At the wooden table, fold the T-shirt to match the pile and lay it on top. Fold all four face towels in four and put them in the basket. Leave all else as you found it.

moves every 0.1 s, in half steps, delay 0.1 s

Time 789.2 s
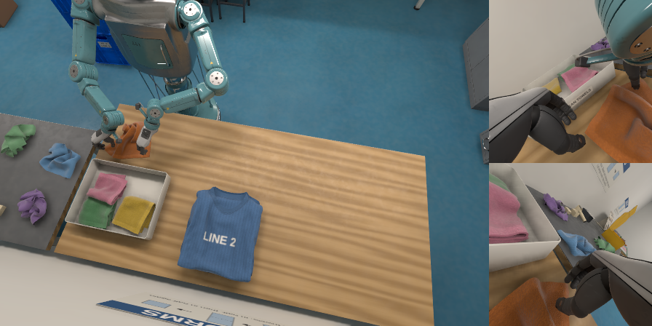C568 R331792389494600498403493478029t515525624i521569625m504569625e317739456 L385777384477597508534500594030t515476625i521431625m504430626e472723430

R502506500
hold
hold
hold
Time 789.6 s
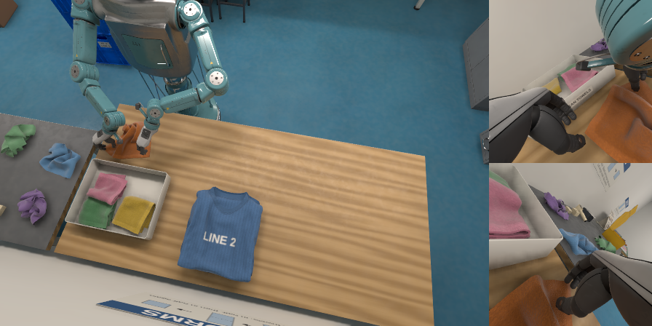C568 R332794390494600498403493478028t516525624i521568625m504569625e318740456 L385777384477597508534500594030t515476625i521431625m504430626e472723430

R500502500
R500504500
R500506500
R500508500
R500510502
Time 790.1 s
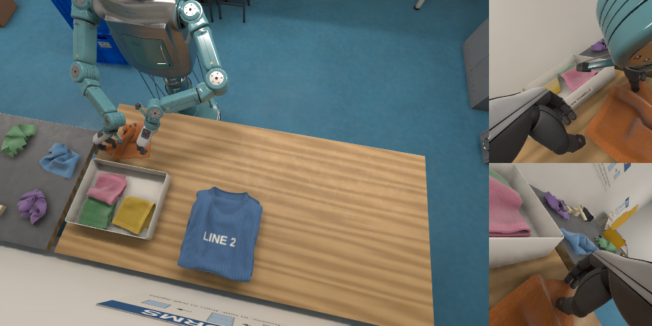C568 R331794389494600498403493478028t516525624i521568625m504569625e318740456 L385777384477597508534500594030t515476625i521431625m504430626e472723430

R500512502
R500510500
R500510500
R500500500
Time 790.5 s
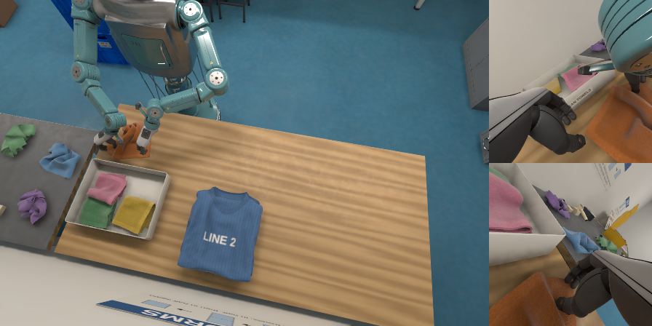C568 R332796390494600498403493478027t515526624i521568625m504569625e319740456 L385777384477597508534500594030t515476625i521431625m504430626e472723430

Rt500499500
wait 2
Rt500499500
hold
R498502498
R498504498
R500504500
